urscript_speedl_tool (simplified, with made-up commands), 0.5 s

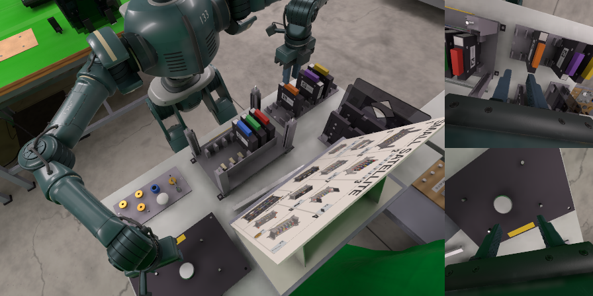R -216 651 77, 0 100 0, -94 0 -34, 62. L 157 552 598, -1 100 0, 82 1 58, 28. Base. Camera 763, -9 84 53, 99 11 0

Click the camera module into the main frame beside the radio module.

right: speedl(in_tool([0.000, 0.000, 0.000, 0.00, 0.00, 0.00]), a=5)
right: rq_move(110)
left: speedl(in_tool([0.032, 0.274, 0.036, 0.00, -0.01, 0.00]), a=5)
left: rq_move(191)
set_base([0.000, 0.000, 0.000])
